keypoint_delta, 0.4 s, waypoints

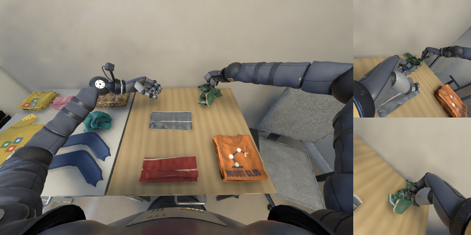R 190 451 576, -4 99 16, -21 -16 96, 0, tips 14 39 125, 21 50 126, 5 49 126, -13 47 121, -28 49 109. L -90 370 433, 86 43 -27, -29 -1 -96, 36, tips 15 -22 125, 21 -73 125, 4 -73 125, -13 -73 122, -27 -75 109. Base. Head 0 52. Camera 1408, 0 79 61, 100 0 0

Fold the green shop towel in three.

R503446496497498511497496510t504527489i499488495m500492496r500500500l500500500 L501500502503491495505491503t500500500i500500500m500500500r500500500l500500499 B500500500 E499500
